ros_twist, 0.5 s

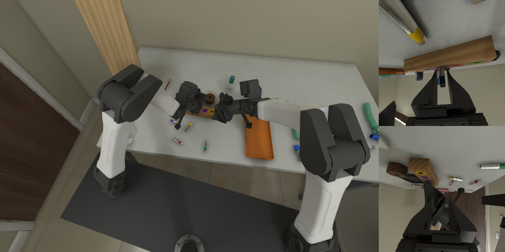R 460 28 98, 10 83 -55, -99 11 -1, 34. L 523 117 46, 76 -31 -56, 38 93 0, 23. Camera 18 19 730, 49 14 -86, 28 -96 0

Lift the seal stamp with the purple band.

right_twist: {linear: {x: -0.004, y: 0.011, z: -0.005}, angular: {x: -0.03, y: 0.01, z: 0.00}}
right_gripper: {position: 0.034}
left_twist: {linear: {x: -0.044, y: 0.061, z: 0.077}, angular: {x: -0.19, y: 0.14, z: 0.10}}
left_gripper: {position: 0.023}
